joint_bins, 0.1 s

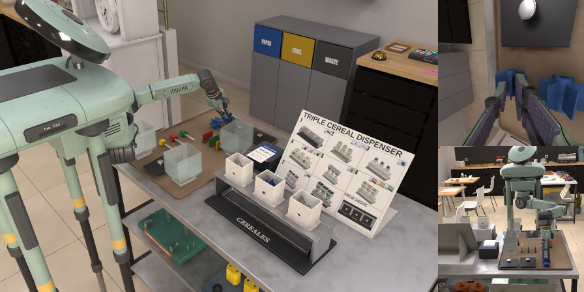R joints -59 88 81 89 106 72 60, 890 140 62, 50 -1 -87, -87 1 -50, 13. Torso joints 611. Base. Camera -250 -961 892, 59 59 -54, 71 -71 0

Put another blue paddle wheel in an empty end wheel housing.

128 128 128 128 128 128 128 28 128 128 128 128
